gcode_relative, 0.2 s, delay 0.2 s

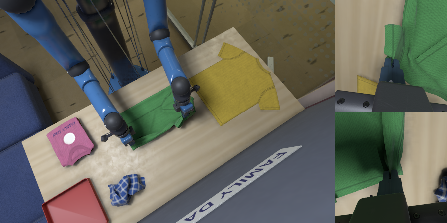R 505 -185 38, 30 0 -95, 95 0 30, 3. L 533 116 99, 30 0 -95, -95 0 -30, 3. Base. Camera 708 -89 993, -25 15 -96, 52 85 0

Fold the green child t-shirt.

T1 G91 G1 X-5.3 Y-1.0 Z4.0 A0.1 B-1.4 C0.0 S5.3
T2 G91 G1 X-11.7 Y0.2 Z-0.6 A0.0 B-1.5 C0.0 S5.4
